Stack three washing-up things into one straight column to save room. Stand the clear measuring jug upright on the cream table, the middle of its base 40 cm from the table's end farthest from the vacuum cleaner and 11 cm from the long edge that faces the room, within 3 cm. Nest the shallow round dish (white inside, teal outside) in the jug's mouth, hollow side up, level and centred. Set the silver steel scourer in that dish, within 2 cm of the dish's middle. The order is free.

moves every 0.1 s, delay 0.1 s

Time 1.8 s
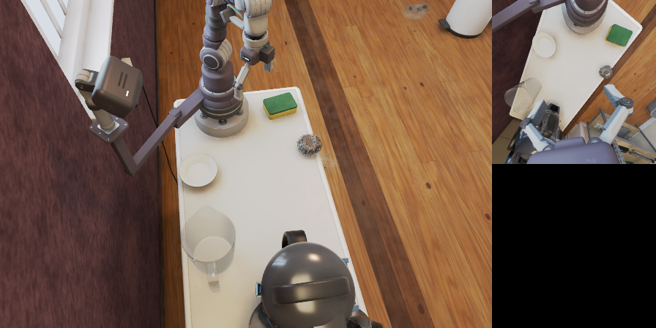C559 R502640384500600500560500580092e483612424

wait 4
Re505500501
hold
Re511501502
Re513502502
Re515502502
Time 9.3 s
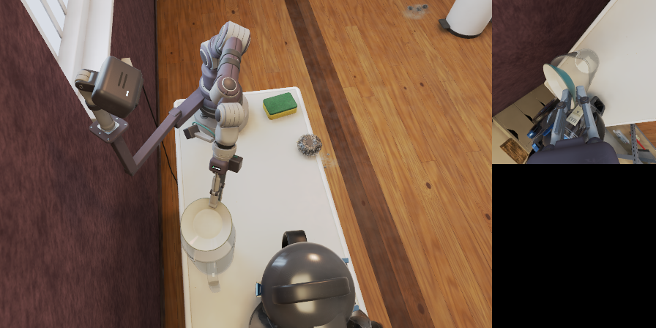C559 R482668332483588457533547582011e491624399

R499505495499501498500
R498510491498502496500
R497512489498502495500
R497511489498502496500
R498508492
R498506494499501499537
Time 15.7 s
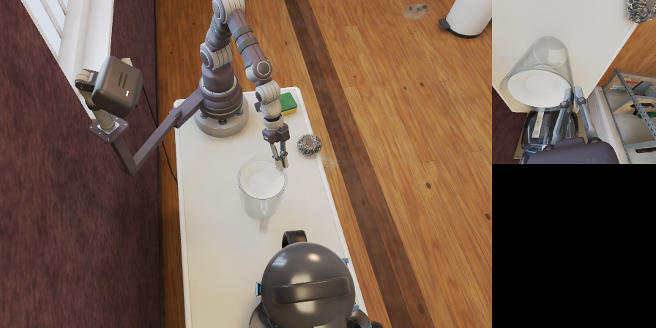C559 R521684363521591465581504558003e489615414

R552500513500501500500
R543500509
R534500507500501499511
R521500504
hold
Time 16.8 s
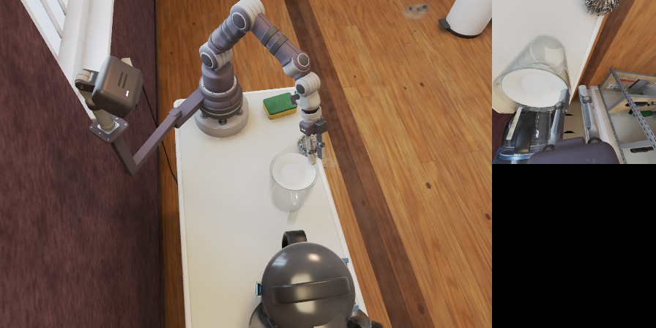C559 R540684368521591465582503557017e499619413

R498478533507499504540
R503491546512498507540
R508509554517498510540
R510525555519498512540
R510537552520498513540
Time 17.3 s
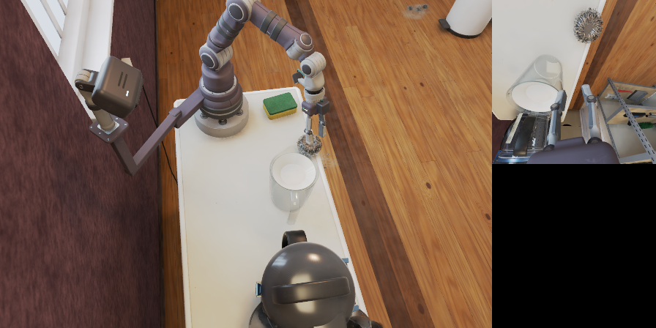C559 R541680382515596477581502559032e496616417

R510545547519498512540
R508549537516498510540
R506548527512498507538
R503539516
R501528509
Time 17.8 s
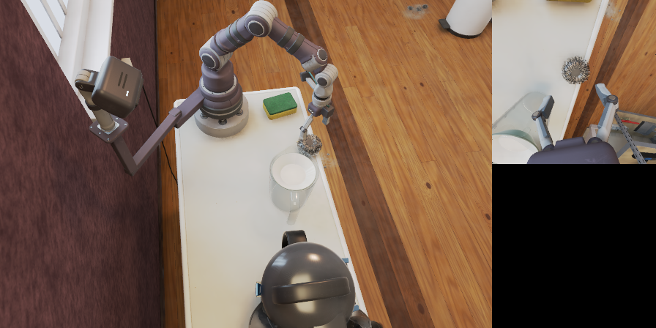C559 R544698398501600499579500562080e507624413

R500516504
R500509501
hold
hold
hold
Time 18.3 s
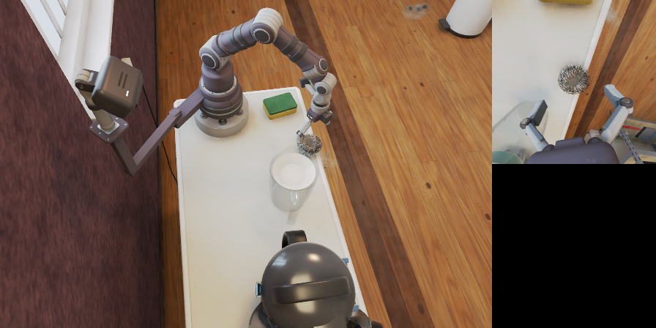C559 R544702399500600500579500562092e509626412

hold
R500510500
R500520500
R499529500
R499532500
R499530500
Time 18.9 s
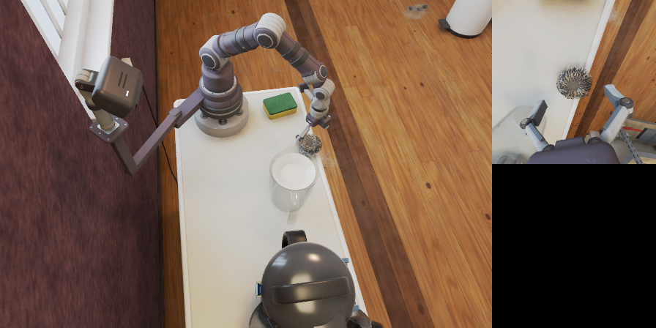C559 R544710398500600500579500562092e511629411

R500525500
R500517500
hold
hold
R500501500500500500461
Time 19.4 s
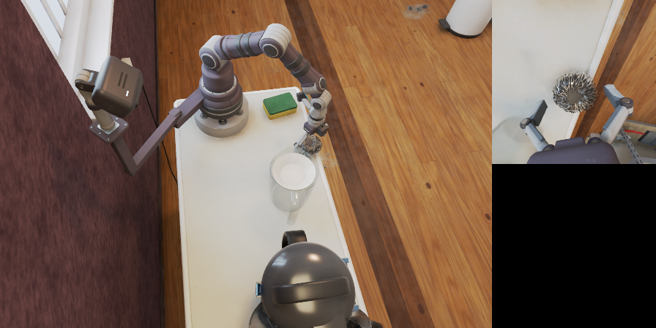C559 R544716398500600500579500562092e514633409

hold
hold
hold
hold
hold
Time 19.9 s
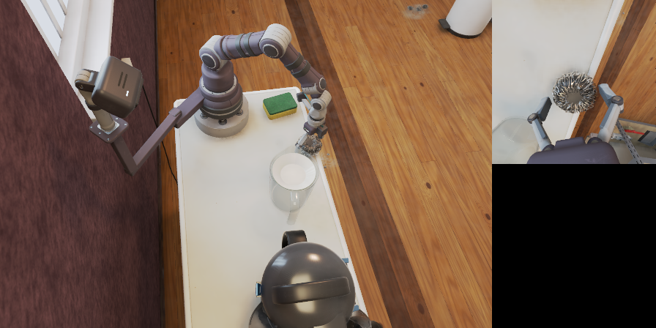C559 R544716399500600500579500562072e514633409

hold
hold
hold
hold
hold
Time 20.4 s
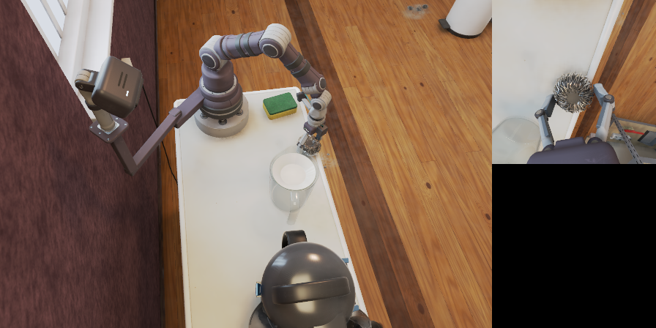C559 R544716398500600500579500562062e514633409

hold
hold
hold
hold
R500485499
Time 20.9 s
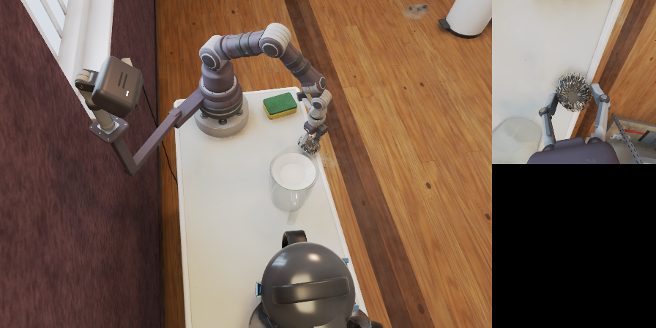C559 R544716399500600500579500562056e514633409

R499466497
R496446491
R493435485
R489431477
R487431470
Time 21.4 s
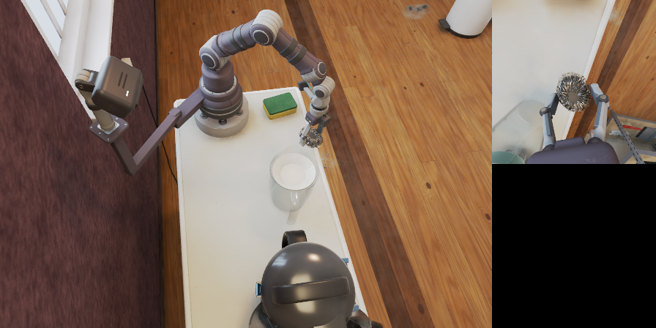C559 R542698395500600500579500562055e506624412

R484433465
R482437460
R478446452
R475459444
R472478439
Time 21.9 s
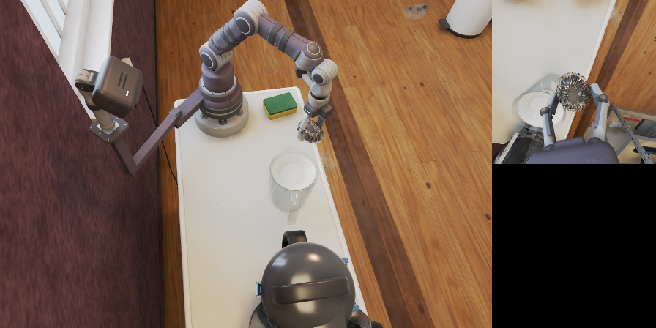C559 R537676381501600500579499562055e500620412

R472495438
R476506449
R483510462
R489508477
R494506487
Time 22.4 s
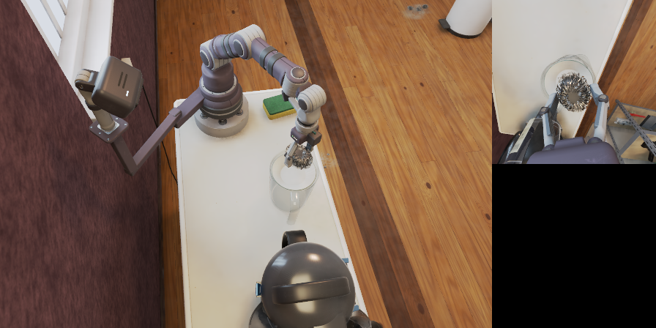C559 R528675361500600500579500562055e500628400

hold
hold
R500500499500501500500
R500500499
hold
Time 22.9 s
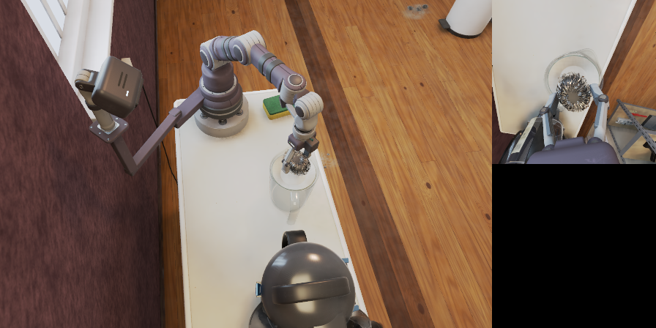C559 R527676359500600500579500562055e500629399

hold
R499507500
R499515500
R499522500
R499524500
R500522500
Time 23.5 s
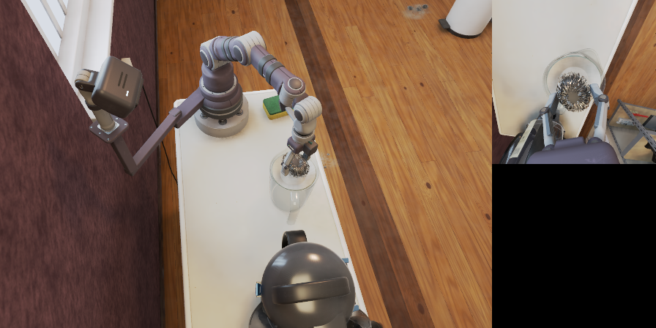C559 R527680359500600500579500561055e500629398

R500518500
hold
R500506500
hold
hold
